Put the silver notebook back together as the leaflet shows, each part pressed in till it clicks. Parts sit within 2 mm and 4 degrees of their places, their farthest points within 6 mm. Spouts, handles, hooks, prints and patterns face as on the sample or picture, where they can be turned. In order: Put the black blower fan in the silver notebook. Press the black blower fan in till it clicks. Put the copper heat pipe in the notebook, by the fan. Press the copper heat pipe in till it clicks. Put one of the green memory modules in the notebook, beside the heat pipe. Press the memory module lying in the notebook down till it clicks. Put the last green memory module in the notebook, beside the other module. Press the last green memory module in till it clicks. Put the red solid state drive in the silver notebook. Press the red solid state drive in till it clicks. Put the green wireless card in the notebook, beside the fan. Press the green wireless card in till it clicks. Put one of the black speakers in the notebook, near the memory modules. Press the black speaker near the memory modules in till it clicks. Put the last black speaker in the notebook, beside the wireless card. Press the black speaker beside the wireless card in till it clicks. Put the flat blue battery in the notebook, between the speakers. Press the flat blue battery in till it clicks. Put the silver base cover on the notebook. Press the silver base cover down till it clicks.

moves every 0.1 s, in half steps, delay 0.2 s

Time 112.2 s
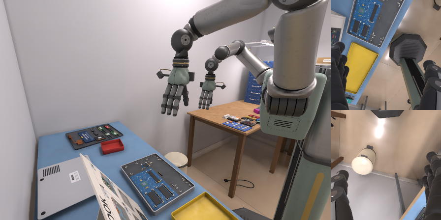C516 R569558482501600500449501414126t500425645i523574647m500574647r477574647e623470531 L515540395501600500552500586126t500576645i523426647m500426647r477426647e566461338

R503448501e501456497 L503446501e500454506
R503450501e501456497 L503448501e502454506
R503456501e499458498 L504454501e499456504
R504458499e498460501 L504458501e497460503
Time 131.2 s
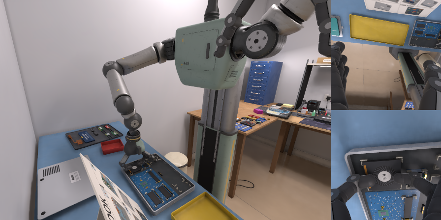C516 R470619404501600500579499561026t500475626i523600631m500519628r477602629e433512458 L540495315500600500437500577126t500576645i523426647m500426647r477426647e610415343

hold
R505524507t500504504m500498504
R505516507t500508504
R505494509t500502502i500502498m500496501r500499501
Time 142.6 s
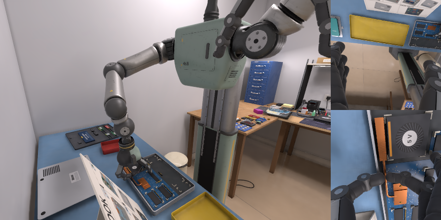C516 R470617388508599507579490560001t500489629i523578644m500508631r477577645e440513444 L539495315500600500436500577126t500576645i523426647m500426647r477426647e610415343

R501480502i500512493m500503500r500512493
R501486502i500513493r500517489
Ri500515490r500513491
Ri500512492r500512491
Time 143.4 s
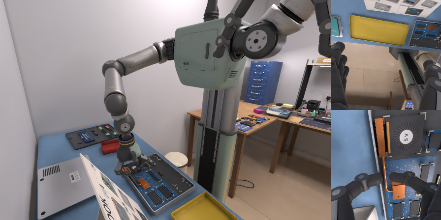C516 R470613388508599507579490560009t500486629i523601631m500513631r477601631e439510444 L539495315500600500436500577126t500576645i523426647m500426647r477426647e610415343

R557504480494500506500t500505500i500503497m500494500
R562506478494500506500t500504500m500495499
R549512483496500506500t500504500
R531522491497500503500t500501498m500496497
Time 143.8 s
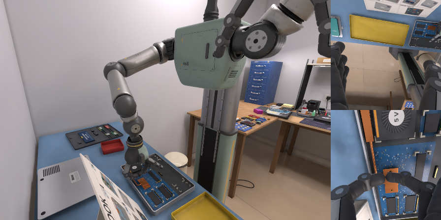C516 R479614384505600503579494561000t500490629i523600632m500507631r477603629e442512440 L539495315500600500436500577126t500576645i523426647m500426647r477426647e611415343

R512528498t500501498i500501499m500495497r500497503
R501530502i500499501r500495504
R499532504t500504498i500499501m500490496
R499536504t500512494i500499501m500479487r500496503
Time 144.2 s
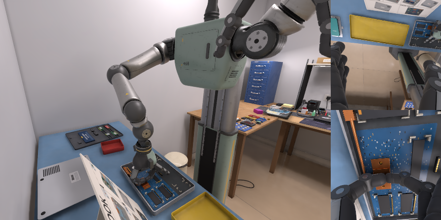C516 R485618382502600502579497561000t500492627i523599633m500506629r477602630e446516436 L540495315500600500436500577126t500576645i523426647m500426647r477426647e610414343

R499536504t500518489i500497502m500470478r500494505
Rt500519489i500495504m500469477r500494505
Ri500494505m500470479r500493505
Ri500493505
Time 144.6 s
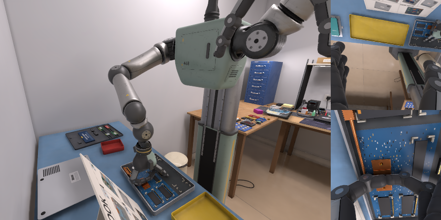C516 R485619381502600501579498561000t500493624i523596634m500505625r477596635e447516436 L540495315500600500437500577126t500576645i523426647m500426647r477426647e610414343

Rt500517491i500495503m500470480r500496503
R502526506t500510496i500499501m500480489r500499501
R502516506t500494503i500502498m500501501r500503498
R500494506t500483505i500504497m500517505r500507494
R499468509t500480505i500505496m500520505r500506495
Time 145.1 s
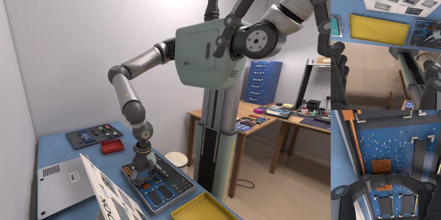C516 R485619381503600501579497561000t500493624i523595636m500505626r477594636e447516436 L540495315500600500436500577126t500576645i523426647m500426647r477426647e610415343

R488444521t500480505m500517504e472460510
R478436546500498500500t500491501r500504496e456440524
R457454581t500497500i500504496r500504496e442448559
R441476608500498500500
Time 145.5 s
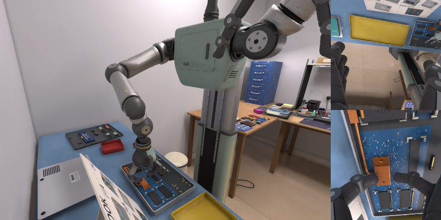C516 R484613383503600501579497561026t500477629i523599633m500521630r477598633e443512437 L539495314500600501436500577126t500576645i523426647m500426647r477426647e610415343

R428492627500496500500t500501500
R425498630i500504496
R425500630500498500500i500504496
R427500634
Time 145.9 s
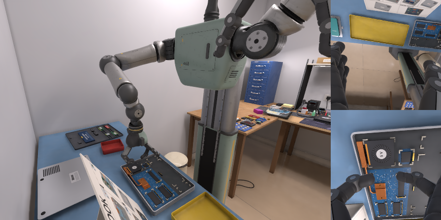C516 R472606405502600501578498562032t500474628i523599632m500524631r477598633e430504457 L539495315500600501437500577126t500576645i523426647m500426647r477426647e610415343

R428500632500496500500
R426500632
R424500633502498499500
R426500632502498499500
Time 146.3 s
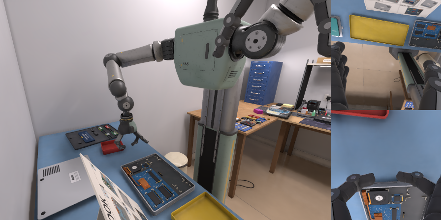C516 R455606434502600501577498564032t500474629i523599632m500524631r477598633e425499491 L539495315500600501436500577126t500576645i523426647m500426647r477426647e611415343

R426500632501496502500
R426502632
R428510632500498500500
R430520627500496500500
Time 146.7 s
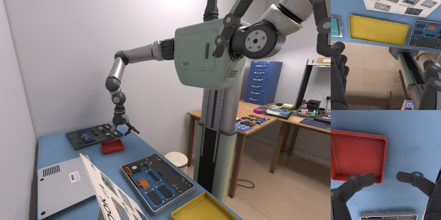C516 R439606462502600501575497566032t500474629i523599632m500524631r477598633e432493522 L539495315500600500436500577126t500576645i523426647m500426647r477426647e610415343

R441530608
R455532582501498502500
R476524545
R491512518
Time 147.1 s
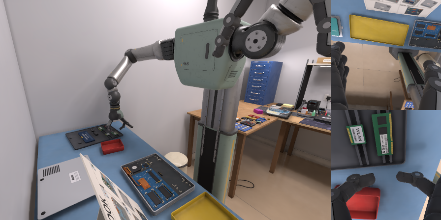C516 R424611489503600501574497567032t500474629i523599632m500524631r477598633e442489540 L539495315500600500436500577126t500576645i523426647m500426647r477426647e610415343

hold
hold
R502498499
hold
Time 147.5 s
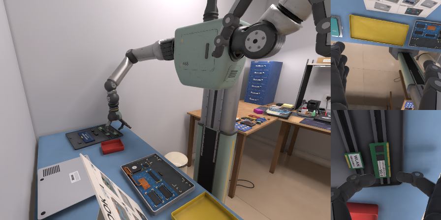C516 R420615495502600501574497568032t500474629i523599632m500524631r477598633e443489541 L539495315501600500437500577126t500576645i523426647m500426647r477426647e610415343

hold
hold
R504498499
R503498497
hold
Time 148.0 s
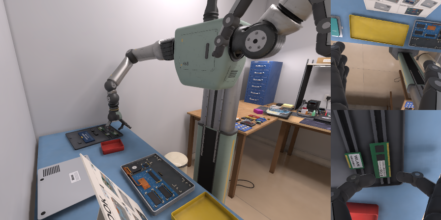C516 R420615495502600502574497567032t500474629i523599632m500524631r477598633e443489541 L539495315500600500437500577126t500576645i523426647m500426647r477426647e610415343

hold
hold
R502502499
R499508498500498500500
R499512496
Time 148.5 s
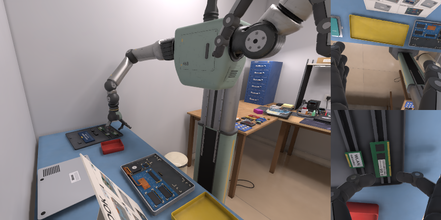C516 R420615495502600501574497567032t500474629i523599632m500524631r477598633e443489541 L539495315500600500436500577126t500576645i523426647m500426647r477426647e610415343

R498516494
R499516498
R500512500
R502508499e492500490
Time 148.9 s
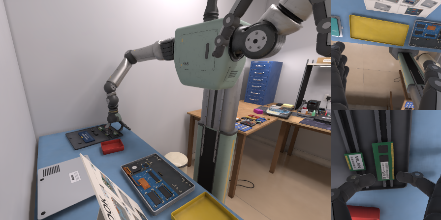C516 R419618494502600502573497568032t500474629i523599632m500524631r477598633e441491538 L539495315500600500436500577126t500576645i523426647m500426647r477426647e610415343

R503504501
R501500502
hold
hold
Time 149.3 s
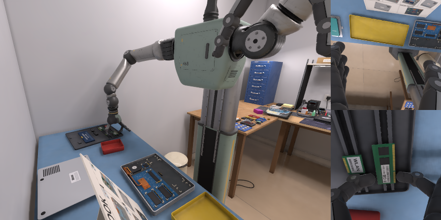C516 R419620494502600501573497568032t500474629i523599632m500524631r477598633e440491537 L539495315500600500436500577126t500576645i523426647m500426647r477426647e610415343

Rt500502500i500503497m500498500
Rt500505500m500495500
Rm500495500
Rm500495500
Rt500499500m500499499
Rt500500499i500503497m500496498r500503497
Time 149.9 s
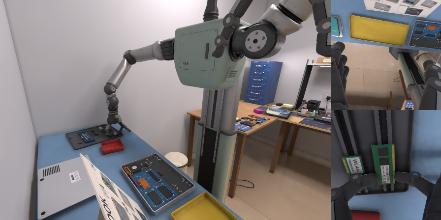C516 R419620494502600502573497568025t500477629i523598633m500521631r477598633e440491537 L539495315500600500436500577126t500576645i523426647m500426647r477426647e610415343

Rt500501498i500499501m500495497r500499501
R502496499t500503499i500497502m500494498r500497502
R502490499i500496503r500496503
R502478499i500496503m500496499r500496503
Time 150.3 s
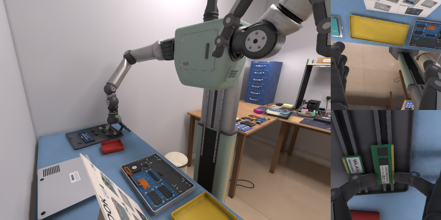C516 R419620494502600502573497568024t500477628i523597634m500519630r477597634e440491537 L539495315500600500436500577126t500576645i523426647m500426647r477426647e610415343

R504464499t500504499i500494504r500494504
R510454486m500495498
R521452469t500504498
R540462435i500496502r500496502
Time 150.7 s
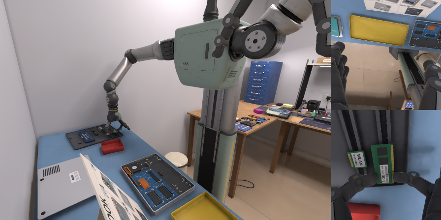C516 R420614494502600502573497568024t500477629i523591638m500518630r477591638e442489539 L539495315500600500436500577126t500576645i523426647m500426647r477426647e610415343

R558474405502502499500i500496502r500496502
R567486385e449516423
R574494374501502497500i500496502m500495498r500496502
R578496373501504497500
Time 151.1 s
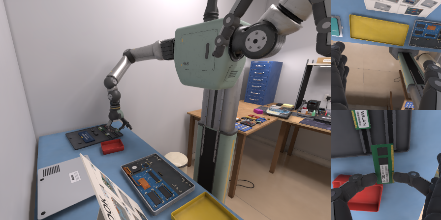C516 R429607478502600502574497567023t500477629i523586641m500519630r477586641e439489536 L539495315500600500436500577126t500576645i523426647m500426647r477426647e610415343

R579498376
R577498375500502500500e463532365
R577498375499502498500e474528354
R576498373e488528352
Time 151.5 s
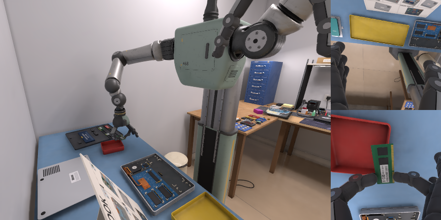C516 R445607450503600503575496566023t500477629i523583642m500519630r477583642e428495513 L539495315501600500436500577126t500576645i523426647m500426647r477426647e610414343

R577498375500504500500e503530353
R577498375e517528352
R577498375501502497500e529524356
R575500378501502497500e542520362
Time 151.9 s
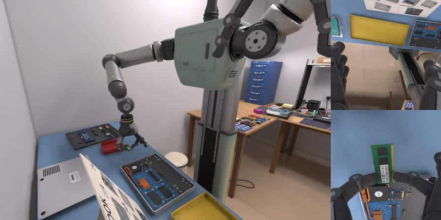C516 R462607422504600503576495564023t500477629i523583642m500519630r477583643e425502480 L539495315500600500436500577126t500576645i523426647m500426647r477426647e610415343

R575498378e552498360
R575498378498502501500e564490365
R575500378500504500500e576504380
R574510380e590516389
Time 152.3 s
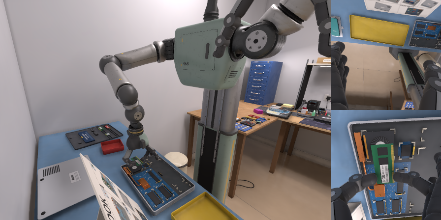C516 R478607394505600504577494563023t500477629i523583642m500519630r477583643e434505449 L539495315500600500436500577126t500576645i523426647m500426647r477426647e610415343

R569520384499502498500e597514402
R557530403
R546534426
R526524459
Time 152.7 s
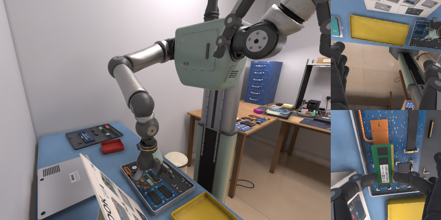C516 R494610368506600505579492561023t500477629i523583642m500519630r477583643e453506424 L540495315500600500436500577126t500576645i523426647m500426647r477426647e610415343

R508512487e525518491
R500504500
R498500505498502501500
R499498503
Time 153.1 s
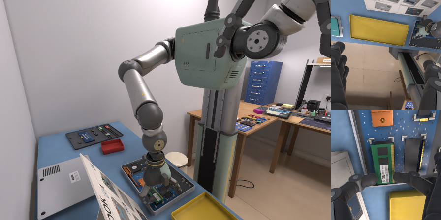C516 R499615360506600505579492561023t500477629i523583642m500519630r477583643e466510416 L540495315500600500437500577126t500576645i523426647m500426647r477426647e610414343

hold
R501500502
R499502504
R500504506
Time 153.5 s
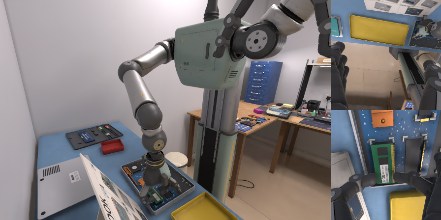C516 R499615360506600504579493561023t500477629i523583642m500519630r477583643e466511416 L539495315500600501437500577126t500576645i523426647m500426647r477426647e610415343

R500508506
R499510504500498500500
R499508503
R499504503
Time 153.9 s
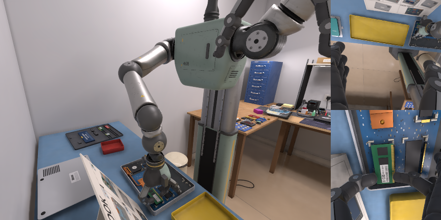C516 R499617360506600504579493561023t500477629i523583642m500519630r477583643e466512416 L539495315500600500436500577126t500576645i523426647m500426647r477426647e610415343

hold
hold
R501502502t500503499m500496499
Rt500501500m500499500
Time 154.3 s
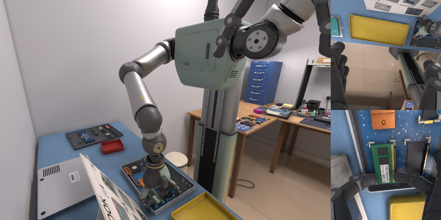C516 R499618360505600504579493561023t500478629i523583642m500519631r477583643e466512416 L540495315500600500436500577126t500576645i523426647m500426647r477426647e610415343

R501502504t500499500m500500499
Rm500501499
R501496504t500498500
R501490504m500502500
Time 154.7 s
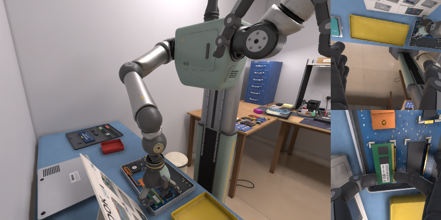C516 R499618360505600504579493561024t500478628i523583642m500519631r477583643e466512416 L539495315500600500437500577126t500576645i523426647m500426647r477426647e610415343

R501484502t500497500m500502500
R499480503t500499500i500509494m500502500r500509494
Rt500499501i500513492r500513492
Rt500500501i500513491m500501500r500513491
